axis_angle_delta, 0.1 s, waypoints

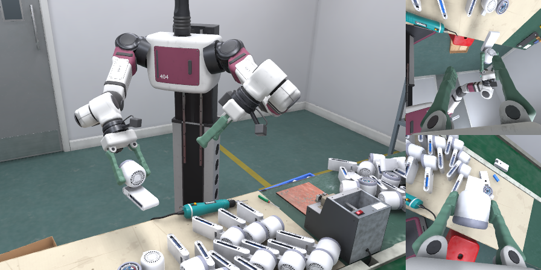R 615 83 232, 40 58 -71, 86 -49 8, 59. L 538 270 339, 12 -62 -77, 98 -3 18, 74. Camera 1345 525 710, -87 -30 -40, -32 95 1

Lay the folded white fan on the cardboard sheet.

right position: 1.5 -2.4 -4.5; rotation: 0.23 0.06 -0.97 9.3; gripper: 5.0
left position: 0.0 -0.1 0.0; rotation: 0.00 -0.81 0.58 0.4
